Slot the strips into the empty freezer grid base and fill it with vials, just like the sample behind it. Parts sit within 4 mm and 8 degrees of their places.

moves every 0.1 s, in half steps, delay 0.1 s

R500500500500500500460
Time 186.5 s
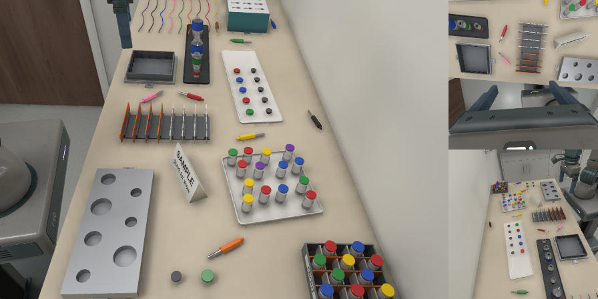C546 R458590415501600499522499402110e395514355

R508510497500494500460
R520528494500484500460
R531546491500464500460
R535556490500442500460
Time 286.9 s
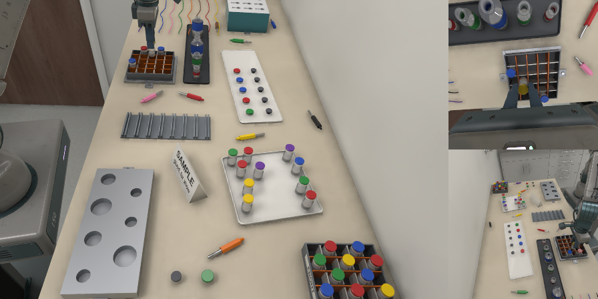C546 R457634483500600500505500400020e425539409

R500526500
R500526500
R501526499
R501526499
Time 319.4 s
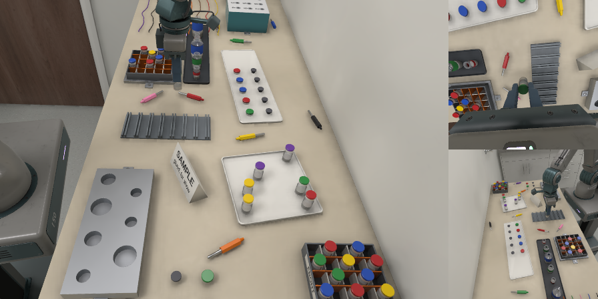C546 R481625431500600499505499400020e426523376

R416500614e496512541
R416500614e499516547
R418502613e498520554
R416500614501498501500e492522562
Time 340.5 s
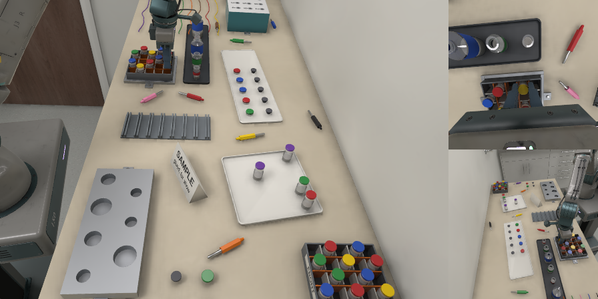C546 R471642470500600499505499400020e437540402

hold
hold
R500486500
R500466500
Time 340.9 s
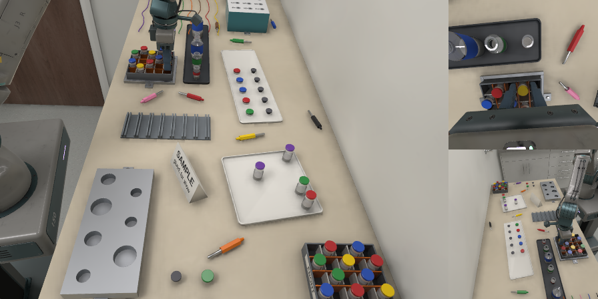C546 R471643470500600499505499400030e437540402

R510450484
R531450457500502500500
R556464426500506500500
R574482402500510500500
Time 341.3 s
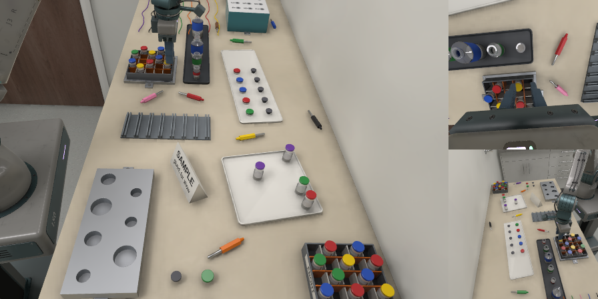C546 R475634465500600500504500400030e435536397

R581496389500514500500
R584500386500518500500
R584500386500520500500
R584498386500520500500
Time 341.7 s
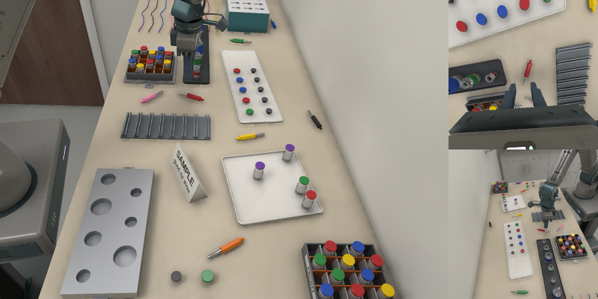C546 R491633443500600500493500400030e438532386

R584500386500520500500
R584500386500520500500
R585500387500518500500
R585500387500518500500
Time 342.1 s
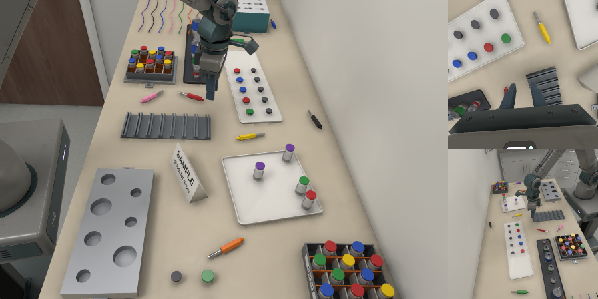C546 R507632420500600500480500402030e442531377

R585500387500520500500
R585500385499520499500e541518456
R584500386499520499500
R584500386500520500500
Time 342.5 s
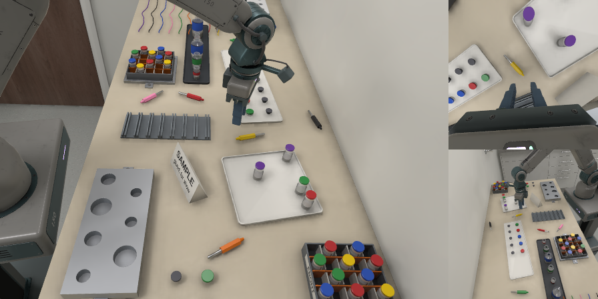C546 R524632397500600500467500406030e450534369

R585500387500520500500
R585500387500520500500
R585500387500518500500
R582500387499516499500
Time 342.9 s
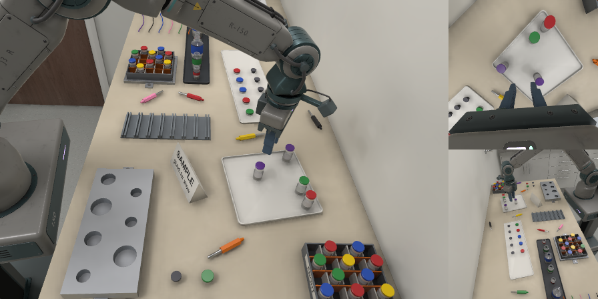C546 R541632374499600500454500411030e459541361

R577500396499514499500
R566502410
R552510430501504499500
R536518452
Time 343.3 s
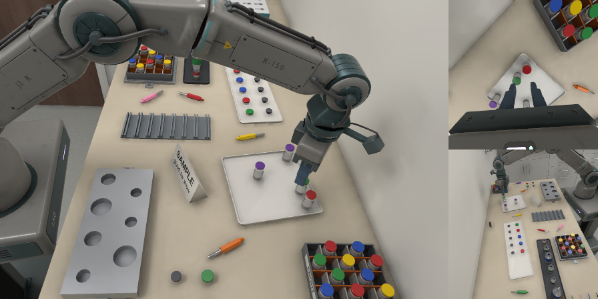C546 R556633354499600500447499415030e469552353

R521516473
R508508491
hold
hold
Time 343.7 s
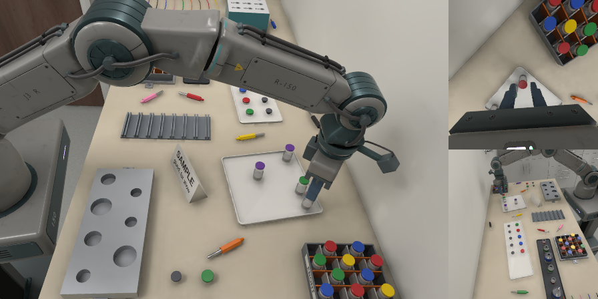C546 R560635349500600500447500415030e473558350

hold
R499508501
R499516501
R499530501
R501536501
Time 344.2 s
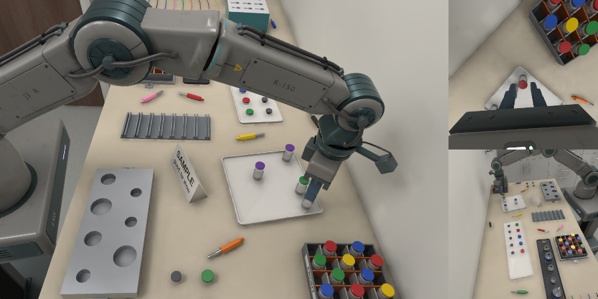C546 R559637349500600500447500415030e473558350

R500528500
hold
hold
hold
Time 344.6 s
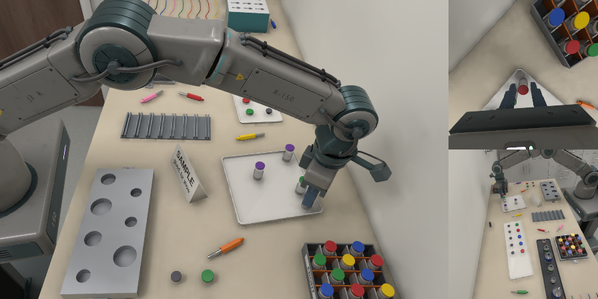C546 R559642349500600500447500415030e474559350

hold
R499500501500502500487
hold
hold
hold
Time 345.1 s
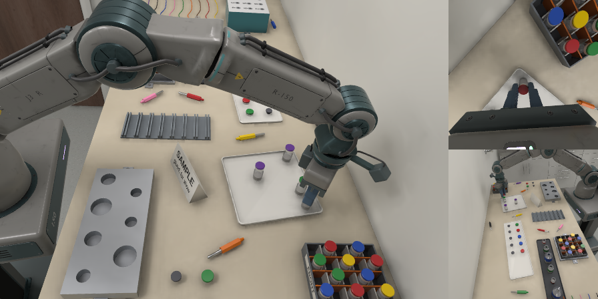C546 R559642349500600500446500416020e474559350

R500486500
R500462500500498500496
R499436501
R496422507
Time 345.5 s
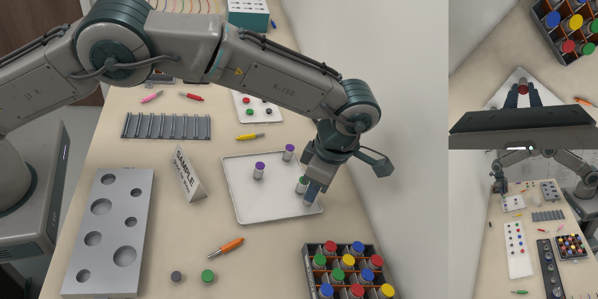C546 R559637349500600500447500415020e474558350

R478428529
R450450560499496501500
R423474590499490501500
R411490606500486500500
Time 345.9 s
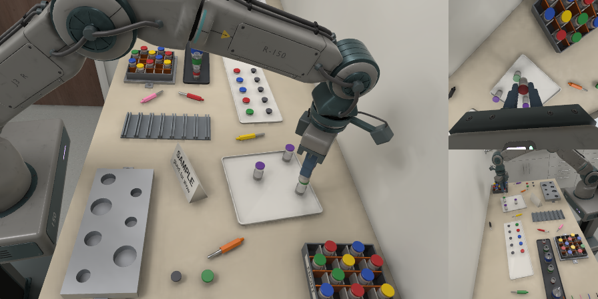C546 R553625357500600500448500414020e468550353

R406498610500484500500
R406500610500480500500
R406502610500480500500
R406502610501480501500e448464527
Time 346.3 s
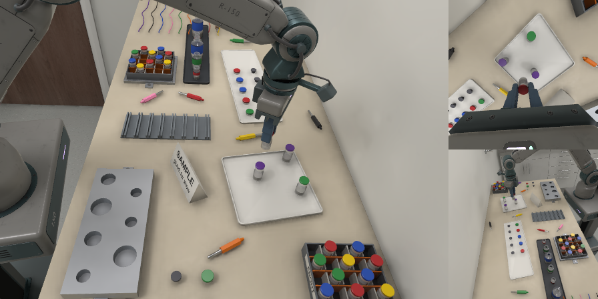C546 R534625379501600500459500409020e454537361

R406500610500480503500e452470526
R406500610499480501500
R406500613500480500500
R408500611500480500500
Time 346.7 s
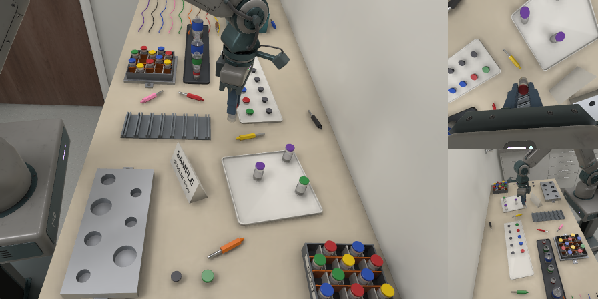C546 R516625402500600499472499404020e444530367

R406500610501480501500
R406500610501480501500
R406500610501480501500
R409500610500480500500
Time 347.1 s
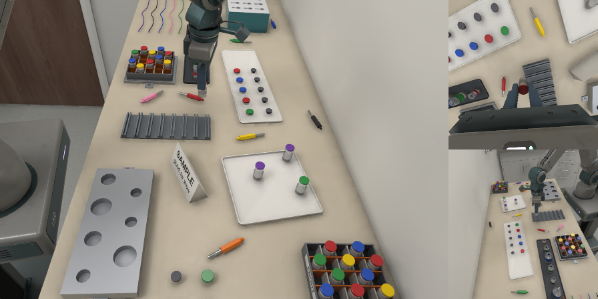C546 R497625424500600500486500401020e436527374

R408502611499480501500
R406502610499482501500
R409502607501484501500
R418502598503488500500
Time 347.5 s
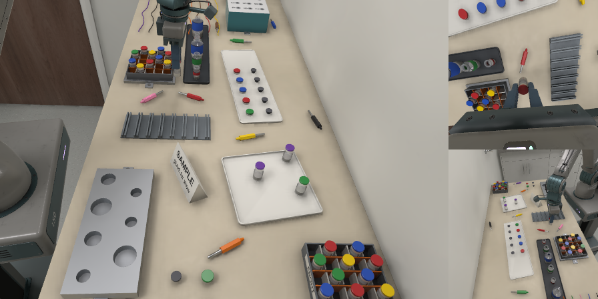C546 R478625446500600499499499400020e432527382

R432510581500492500500
R448522561500496500500
R468532539
R486538517
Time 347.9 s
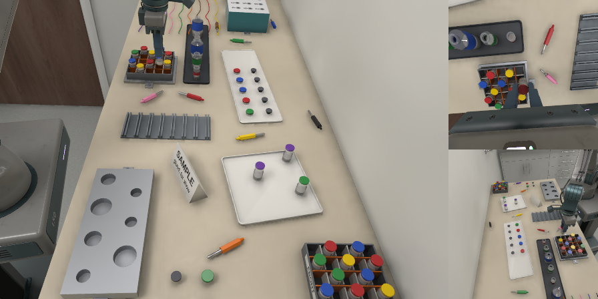C546 R466628462500600499504499400020e430530391

R496532504
R500518500
hold
hold
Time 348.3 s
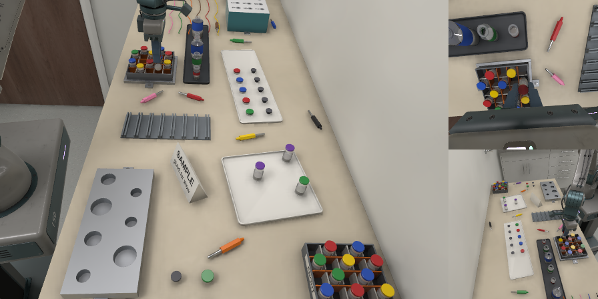C546 R464633463500600500504500400020e431532394

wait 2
R500504500
R500508500
R500516500
R500522500
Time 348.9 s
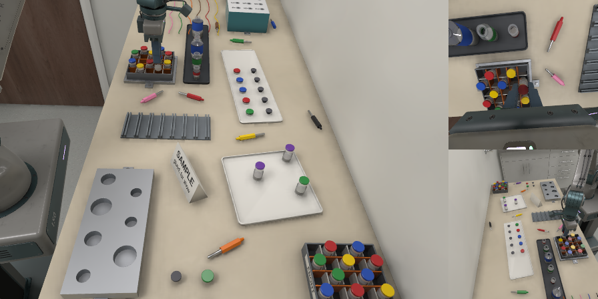C546 R464634463500600500504500400020e431532394

R500528500
R500528500
R499528499
R499526499
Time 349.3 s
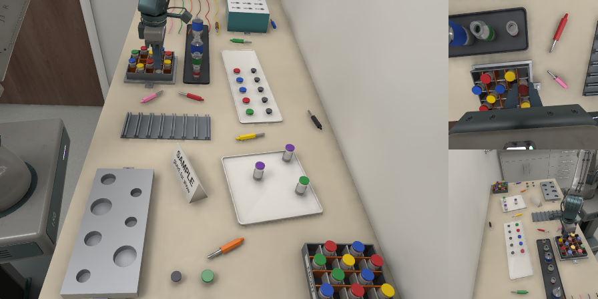C546 R465639463500600500504500400020e432533396

R500518500
hold
R501504499
hold
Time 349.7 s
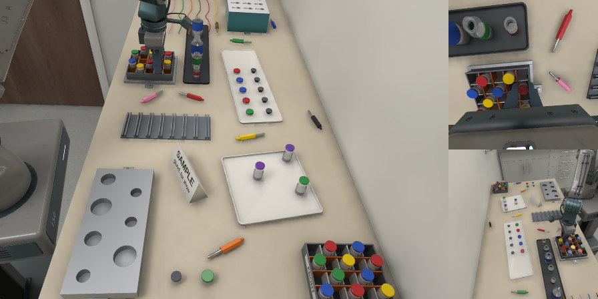C546 R464642463500600500504500400020e433534397

hold
R501504499500500500510
hold
hold
hold
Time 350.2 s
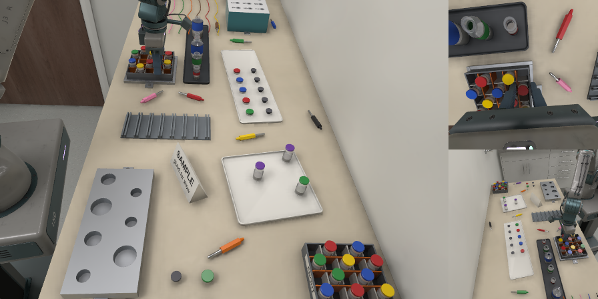C546 R464643463500600500504500400030e433534397

R500486500
R500464500
R515450484
R538450459
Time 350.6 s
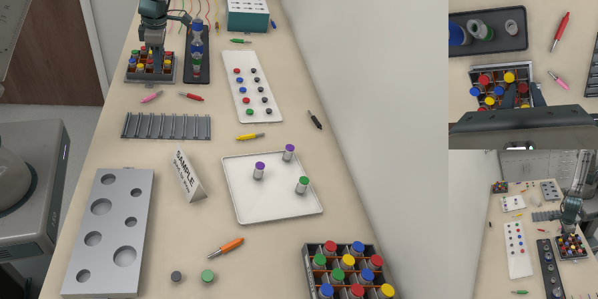C546 R465638463500600500504500400030e432534396

R564466429
R584482406e522486443
R594494393
R596500390
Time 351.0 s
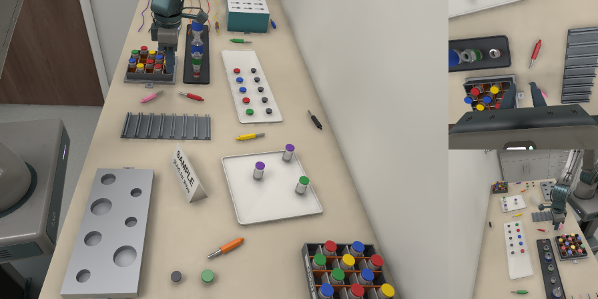C546 R478632448500600500504500400030e433530387

R596500393
R596500393
R598500392
R598500392
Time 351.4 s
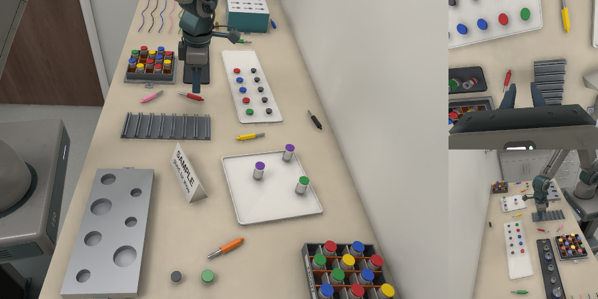C546 R497632426500600500504500400030e439529377

R596500393
R596500393
R596500393
R598500392
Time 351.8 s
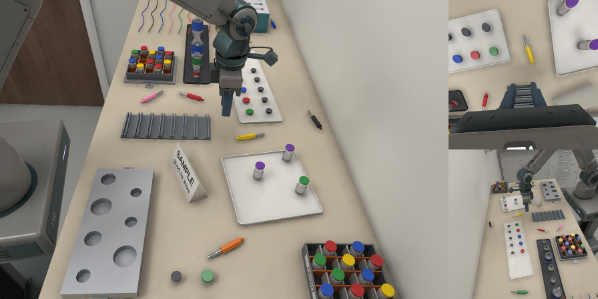C546 R517632404499600500504500400030e447532369

R596500393
R596500393
R596500393
R596500393
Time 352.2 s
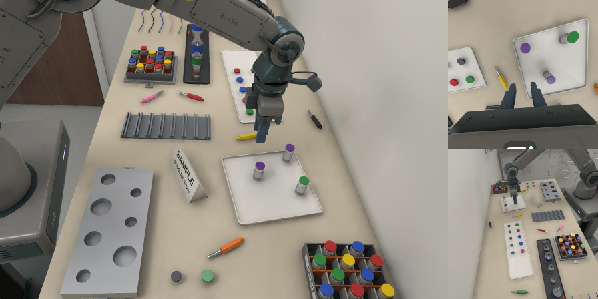C546 R536632383499600500504500400030e457539361

R589500400
R578502414500498497500
R560508433
R542516454
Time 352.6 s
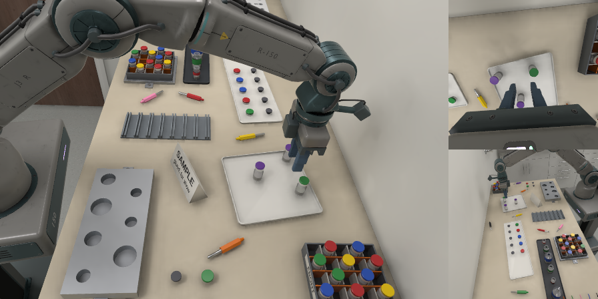C546 R553633364500600500505500400030e468550353

R524518473
hold
hold
hold
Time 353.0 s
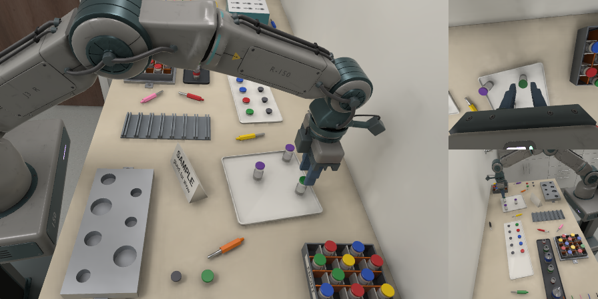C546 R557635359500600500505500400030e472556351

hold
R500508500
R500516500
R500530500
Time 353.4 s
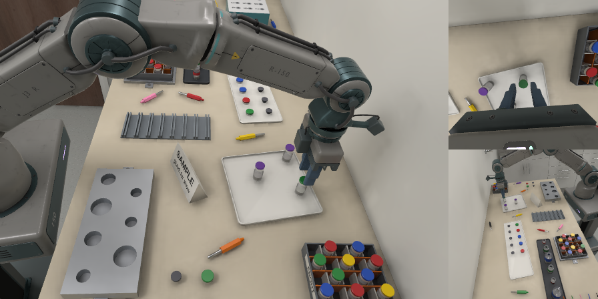C546 R557636359500600500505500400030e472556351

R500536500e508512491
R500528500
hold
hold
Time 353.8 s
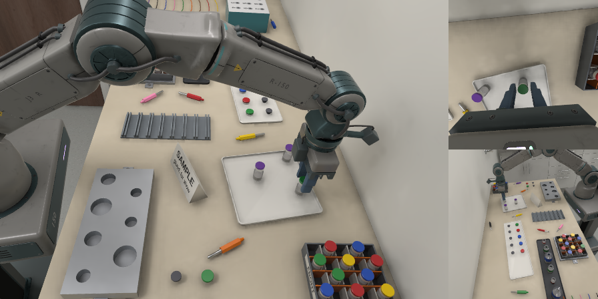C546 R557642359500600500505500400030e473558350

hold
hold
R500500500500500500487
hold
hold
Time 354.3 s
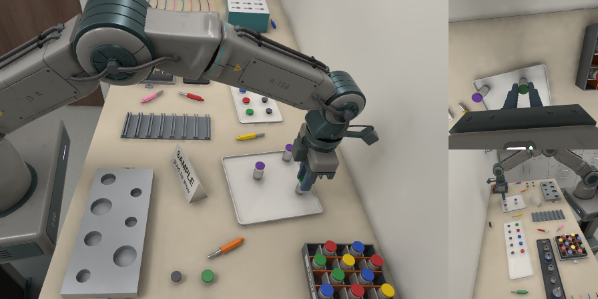C546 R557642359500600500505500400020e473558350

hold
R500496500500500500496
R500476500
R500452500
R496428504
R490422513
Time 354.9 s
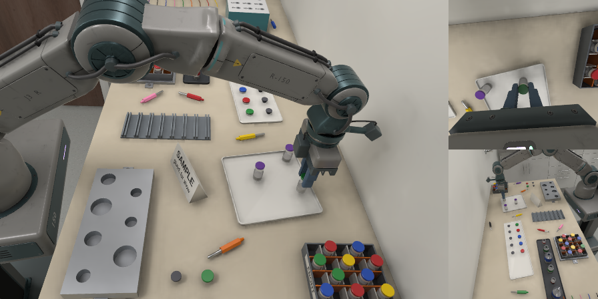C546 R557637359500600500505500400020e472556350

R464436540
R436462569
R415482593
R406494601
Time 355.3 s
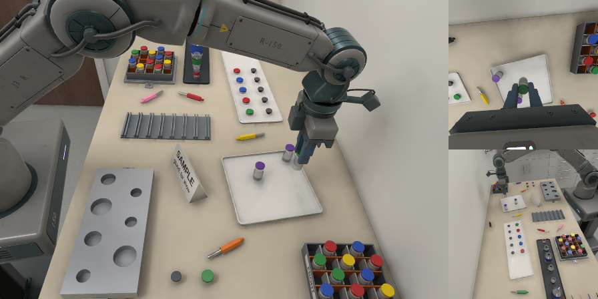C546 R551625366501600500505500400020e465547353

R403500604
R403500604
R403500604500502503500
R403502604
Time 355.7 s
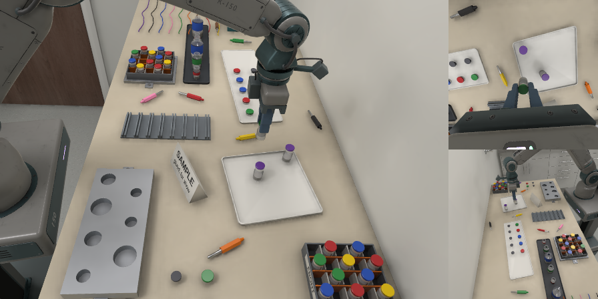C546 R532624387501600500505499400020e453535361

R403500604
R403500604
R403500604
R405500603
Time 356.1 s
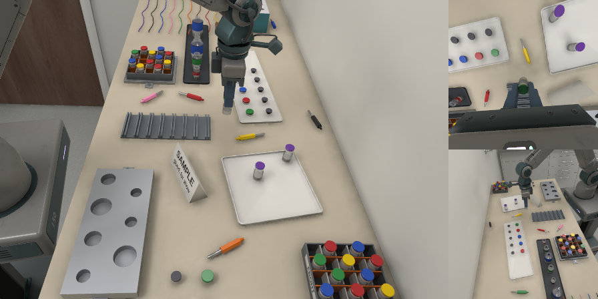C546 R513625408500600499504499400020e443529368

R405500603
R403500604
R403500604
R403500604
